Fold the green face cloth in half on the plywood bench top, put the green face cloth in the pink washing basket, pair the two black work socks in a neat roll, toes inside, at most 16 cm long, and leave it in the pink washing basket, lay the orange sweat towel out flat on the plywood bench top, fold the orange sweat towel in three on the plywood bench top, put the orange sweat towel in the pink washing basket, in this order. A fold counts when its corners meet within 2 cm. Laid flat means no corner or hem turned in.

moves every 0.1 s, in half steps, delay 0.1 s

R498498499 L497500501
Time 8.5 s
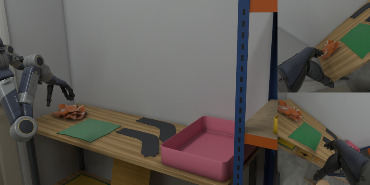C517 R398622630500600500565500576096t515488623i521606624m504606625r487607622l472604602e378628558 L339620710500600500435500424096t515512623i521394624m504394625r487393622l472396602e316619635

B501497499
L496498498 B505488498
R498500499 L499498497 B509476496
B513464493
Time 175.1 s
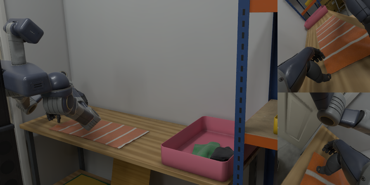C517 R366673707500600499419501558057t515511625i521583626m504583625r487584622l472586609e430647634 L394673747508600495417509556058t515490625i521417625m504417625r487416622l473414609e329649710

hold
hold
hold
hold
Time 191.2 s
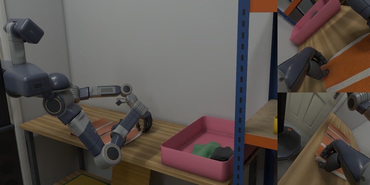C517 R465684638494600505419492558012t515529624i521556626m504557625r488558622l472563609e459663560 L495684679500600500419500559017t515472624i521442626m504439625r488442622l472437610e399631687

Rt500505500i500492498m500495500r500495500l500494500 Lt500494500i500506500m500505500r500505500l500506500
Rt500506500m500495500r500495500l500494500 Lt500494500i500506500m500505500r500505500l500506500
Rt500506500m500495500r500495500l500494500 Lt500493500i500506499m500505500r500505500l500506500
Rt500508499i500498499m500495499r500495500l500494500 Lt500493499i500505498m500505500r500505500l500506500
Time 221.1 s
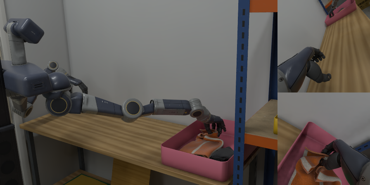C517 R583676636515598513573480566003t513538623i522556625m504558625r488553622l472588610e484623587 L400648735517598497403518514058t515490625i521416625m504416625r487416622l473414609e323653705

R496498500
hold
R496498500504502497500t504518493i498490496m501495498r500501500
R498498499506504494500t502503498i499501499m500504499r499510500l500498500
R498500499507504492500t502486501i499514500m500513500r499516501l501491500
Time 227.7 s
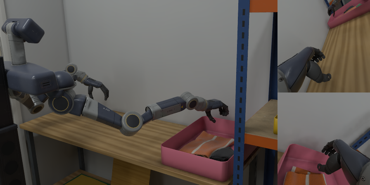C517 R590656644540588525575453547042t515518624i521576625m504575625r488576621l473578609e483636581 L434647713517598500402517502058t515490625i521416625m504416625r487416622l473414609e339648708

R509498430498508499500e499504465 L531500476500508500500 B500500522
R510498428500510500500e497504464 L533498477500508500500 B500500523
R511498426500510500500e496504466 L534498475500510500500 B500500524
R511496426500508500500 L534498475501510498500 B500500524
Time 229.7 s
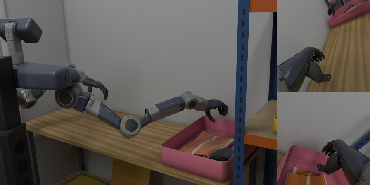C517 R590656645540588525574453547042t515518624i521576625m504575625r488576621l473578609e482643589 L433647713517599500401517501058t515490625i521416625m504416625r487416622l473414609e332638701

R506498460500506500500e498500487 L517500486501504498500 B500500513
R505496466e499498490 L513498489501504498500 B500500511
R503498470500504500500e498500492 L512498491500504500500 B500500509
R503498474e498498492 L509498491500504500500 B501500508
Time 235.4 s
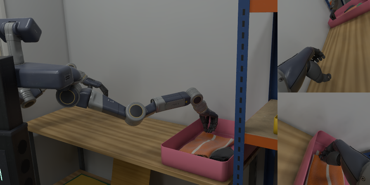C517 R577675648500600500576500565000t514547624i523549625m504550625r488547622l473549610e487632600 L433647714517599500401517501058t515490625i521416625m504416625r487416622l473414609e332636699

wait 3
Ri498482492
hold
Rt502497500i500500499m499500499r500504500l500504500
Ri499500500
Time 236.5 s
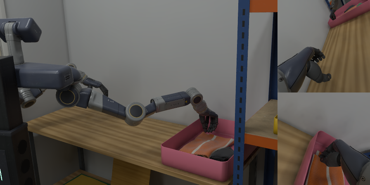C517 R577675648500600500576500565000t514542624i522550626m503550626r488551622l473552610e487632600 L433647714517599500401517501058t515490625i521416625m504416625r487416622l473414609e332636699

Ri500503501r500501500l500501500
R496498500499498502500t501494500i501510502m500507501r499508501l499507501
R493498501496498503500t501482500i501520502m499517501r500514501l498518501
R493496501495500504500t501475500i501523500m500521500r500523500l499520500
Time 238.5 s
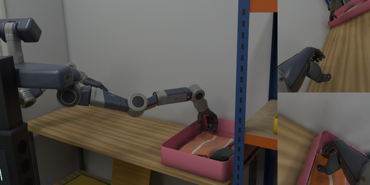C517 R574676649490599490573514567047t515516624i521577625m504578625r488578622l472580609e490624607 L433647713517599500401517501058t515490625i521416625m504416625r487416622l473414609e332636699

R496516498
R496512498
R496508498
hold
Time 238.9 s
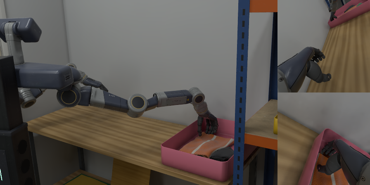C517 R574680649490599490573514567047t515516624i521577625m504578625r488578622l472580609e489625608 L433647714517599500401517501058t515490625i521416625m504416625r487416622l473414609e332636699

hold
Rt500502500m500499500r500499500l500499500
R491498495t500506500i500496500m500495500r500494500l500495500
R489500491
R490500490t500505500m500495500r500494500l500495500
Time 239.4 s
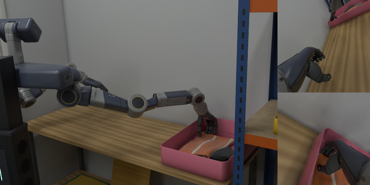C517 R574680649490599490573514567044t515517624i521577625m504576625r488577622l472579609e489626608 L433647714517599500401517501058t515490625i521416625m504416625r487416622l473414609e332636699

R494498494499500502500t500504500i500496500m500495500r500494500l500495500
R495500497497500505500t500504500m500495500r500494500l500495500
R496498500495500504500t500504500i500496500m500495500r500494500l500495500
R496496500495500504500t500504500i500497500m500495500r500494499l500495500
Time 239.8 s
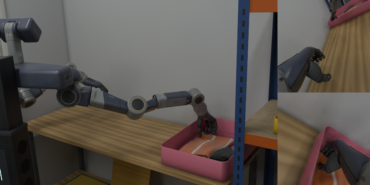C517 R573681648488599489573516567033t515523624i521572625m504570625r488569622l472572609e489626607 L433647713517599500401517501058t515490625i521416625m504416625r487416622l473414609e332636699

R495498497495500504500t500504500i500497501m500495500r500494499l500495500
Rt501505500i500497501m500495500r500494500l500495500
R495496497t501505500i500496500m500495500r500495500l500495500
Rt500505500i500494500m500495500r500495500l500495500
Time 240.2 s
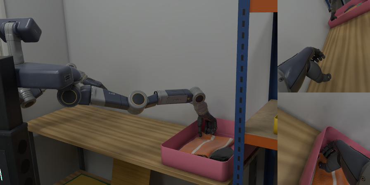C517 R573681648485598486572520566025t515526624i521568626m504564625r488562621l472566609e490622611 L433647714517599500401517501058t515490625i521416625m504416625r487416622l473414609e332636699

R495496497499502502500t500505500i500494500m500495500r500495500l501495500
Rt500505500i500495500m500494500r500495500l501495500
R495496497500500500500t500506500i500494500m500494500r500495500l500495500
Rt500506500i500494500m500494500r500495500l500495500
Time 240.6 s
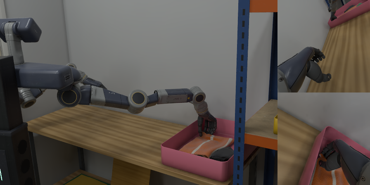C517 R573680648484598486573521565014t515531625i521562626m504558626r488556622l473560609e490621611 L433647714517599500401517501058t515490625i521416625m504416625r487416622l473414609e332636699

R495496497t500506500i500494500m500494500r500495500l500495500
Rt500507499i500493499m500493499r500494500l500495500
R496494498502500496500t501509499i500493499m500493499l500495500
R501480498509500489500t501505499i500493499m500493499l500495500
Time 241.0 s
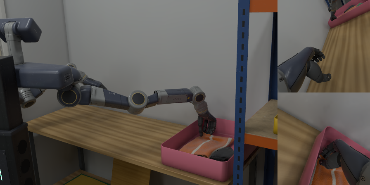C517 R572680648484598486573521566005t514534626i521556626m504553627r487551622l472554609e490622611 L433647713517599500401517501058t515490625i521416625m504416625r487416622l473414609e332636699

R504468497516500484500i500493499r500498499e491540445
R501474498514500487500t501507498m501496498
R498488499t502518495i499492497m501494497
Rt503528490i498488495m501492495
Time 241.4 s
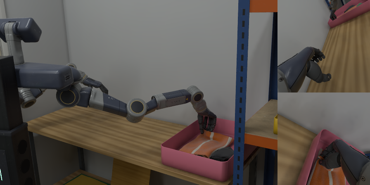C517 R574675648493600494574509567004t514532626i522553626m503550627r487548622l472549609e489629601 L433647713517599500401517501058t515490625i521416625m504416625r487416622l473414609e332636699

Rt504535486i498484493m501490494
hold
hold
Ri496485493
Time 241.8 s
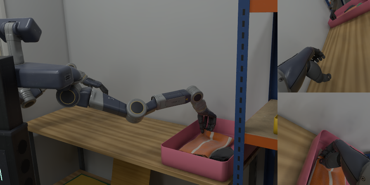C517 R574675648493600494574509567001t515536626i524552626m504551627r487548622l472549609e489629602 L433647714517599500401517501058t515490625i521416625m504416625r487416622l473414609e332636699

hold
hold
hold
Rm501488494
R502496501502500496500
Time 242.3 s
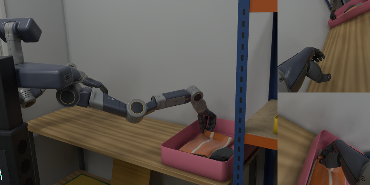C517 R574675648493600494574509567001t514537625i522553626m504552627r487548622l472549609e489629602 L433647714517599500401517501058t515490625i521416625m504416625r487416622l473414609e332636699

R508492507508500490500
R513490509511500488500
R516492509511500488500
R516500509511500488500
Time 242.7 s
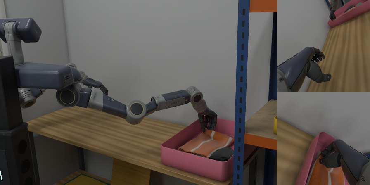C517 R576674649499600499574502567001t514537625i522553626m505552628r487548622l472549609e488631601 L433647714517599500401517501058t515490625i521416625m504416625r487416622l473414609e332636699

R516508509511500488500
R516512509510500490500
R513512509508500490500
R508510507507500492500
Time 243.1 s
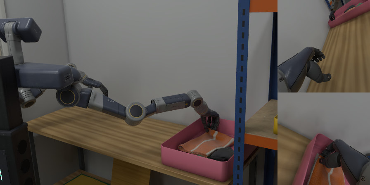C517 R581676652507600507574490567001t514537625i522554626m505552628r487548622l472549609e487633602 L433647714517599500401517501058t515490625i521416625m504416625r487416622l473414609e332636699

hold
hold
R498496499
hold
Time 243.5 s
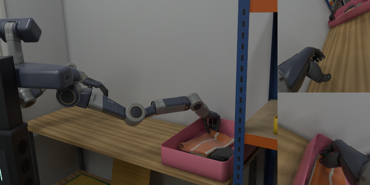C517 R582677653510599509573486567001t515537625i522554626m505552628r487548622l472549609e487634602 L433647714517599500401517501058t515490625i521416625m504416625r487416622l473414609e332636699

hold
R498498499502500496500t503527489i498486494m499490494r500501500l500502500
R498498499503500495500t502512495i499497498m499501497r500509501l499508501
R498498499505500496500t501495498i500512500m499512497r500515500l499520501
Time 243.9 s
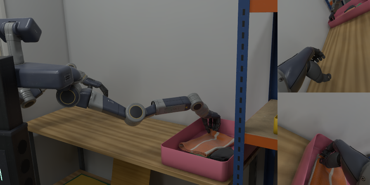C517 R583677653511599510573485567001t514537625i522554626m505552628r487549622l472549609e487634602 L433647714517599500401517501058t515490625i521416625m504416625r487416622l473414609e332636699

R499496502505500496500t501488499i500512499m501513499r500517499l500522500
R501496503505500496500t501486500i500514499m501514499r501513499l501514499
R503496504505500496500i500508499m500508500
R503498504505500496500t500496500i500503500m500503500
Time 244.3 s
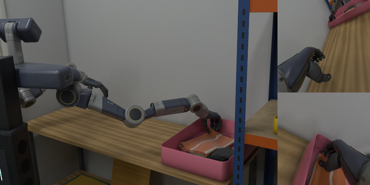C517 R583677654514598513573481566022t515528624i521566625m504566626r487566621l472570610e486636602 L433647714517599500401517501058t515490625i521416625m504416625r487416622l473414609e332636699

R503498504503500495500t500499500
R503496504503500495500t500501500i500499500m500499500
R502496505505500496500
R502496505505500496500
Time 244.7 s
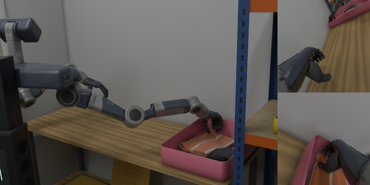C517 R585677655517597515572477565029t515524624i521569625m504569626r488569622l472571609e486636602 L433647714517599500401517501058t515490625i521416625m504416625r487416622l473414609e332636699

R503496506505500496500
R502496505505500496500
R501492503503500495500m500501500
R498474499
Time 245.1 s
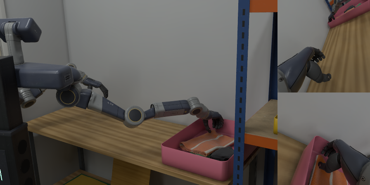C517 R586677656520596519571472565028t515525624i521569625m504568625r488569622l472571609e485637603 L433647713517599500401517501058t515490625i521416625m504416625r487416622l473414609e332636699

R496452495500500500500
R487436482497500505500
R478430465493500508500
R471436450492500507500
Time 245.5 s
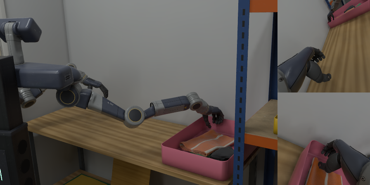C517 R585669655520596518571473565028t515525624i521569625m504569625r488569622l472571609e486636600 L433647714517599500401517501058t515490625i521416625m504416625r487416622l473414609e332636699

R467450443492500510500e500490454
R472464451492500510500
R481474464494500506500
R487486482
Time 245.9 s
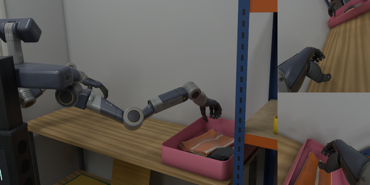C517 R580657644515598513573481566028t515525624i521569625m504569625r488569622l472571609e486634591 L433647713517599500401517501058t515490625i521416625m504416625r487416622l473414609e332636699

R494494494499500502500
R496498498
hold
R496496495
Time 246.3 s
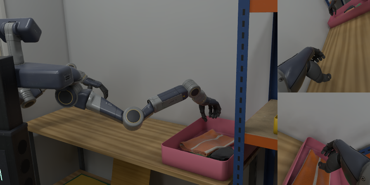C517 R578656642513599511573483566028t515525624i521569625m504569625r488569622l472571609e486634590 L433647714517599500401517501058t515490625i521416625m504416625r487416622l473414609e332636699

R481490480503498499500
R465482460505494496500
R450476438506492494500
R437472424507490495500
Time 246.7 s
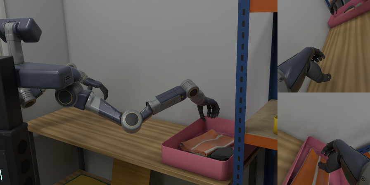C517 R575654638514598513572481567028t515525624i521569625m504569625r488569622l472571609e484637585 L433647714517599500401517501058t515490625i521416625m504416625r487416622l473414609e332636699

R430472420508490493500
R428472419508488493500e454544463
R429476417507488495500e459546487
R430480416506490497500e465546506
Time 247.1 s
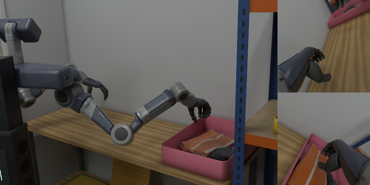C517 R561648622519596520565473571028t515525624i521569625m504569625r488569622l472571609e474647574 L433647713517599500401517501058t515490625i521416625m504416625r487416622l473414609e332636699

R428486415506492497500e471542516
R428488415506490497500e476534519
R431488418506490497500e485524519
R434490425505492496500e493514517
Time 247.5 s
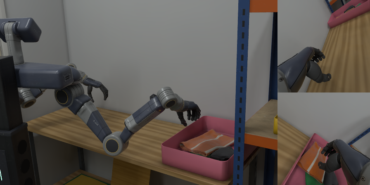C517 R546645604521594526559467573028t515525624i521569625m504569625r488569622l472571609e466657577 L433647714517599500401517501058t515490625i521416625m504416625r487416622l473414609e332636699

R448494442504492497500e494508506
R463494459503494499500
R480496478
hold
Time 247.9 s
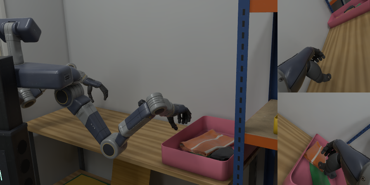C517 R535643591522593530554462575028t515525624i521569625m504569625r488569622l472571609e464659578 L433647713517599500401517501058t515490625i521416625m504416625r487416622l473414609e332636699

hold
hold
hold
hold
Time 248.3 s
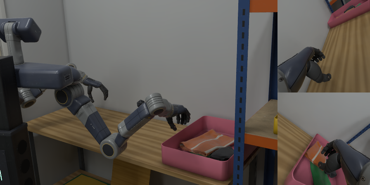C517 R534643590522593530554463575028t515525624i521569625m504569625r488569622l472571609e464659578 L433647714517599500401517501058t515490625i521416625m504416625r487416622l473414609e332636699

hold
hold
hold
hold
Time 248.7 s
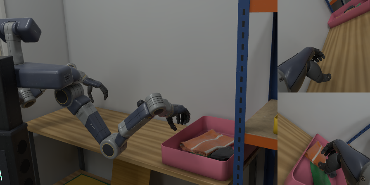C517 R534643590522593530554463575028t515525624i521569625m504569625r488569622l472571609e464659578 L433647714517599500401517501058t515490625i521416625m504416625r487416622l473414609e332636699

hold
hold
hold
hold
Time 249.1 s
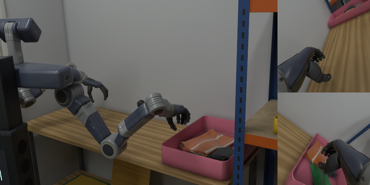C517 R534643590522593530554463575028t515525624i521569625m504569625r488569622l472571609e464659578 L433647714517599500401517501058t515490625i521416625m504416625r487416622l473414609e332636699

done
